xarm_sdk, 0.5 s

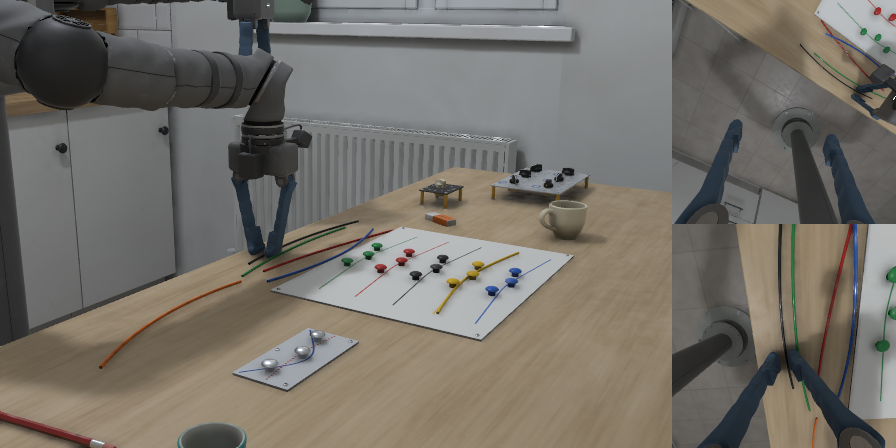R 521 -20 813, 0 0 -100, 96 -27 0, 12. L 441 216 1033, 0 0 -100, 0 -100 0, 124. Camera 845 -1128 1165, -18 95 -26, 98 19 1
right.set_servo_cartesian([520.8, -19.6, 813.3, -179.8, -0.2, 74.2])
right.set_gripper_position(85)
left.set_servo_cartesian([441.2, 216.1, 1033.4, 180.0, -0.1, 0.0])
left.set_gripper_position(850)

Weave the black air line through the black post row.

right.set_servo_cartesian([521.0, -18.9, 816.8, -179.6, -0.2, 74.2])
right.set_gripper_position(0)
left.set_servo_cartesian([441.6, 216.2, 1033.2, 179.9, 0.0, 0.1])
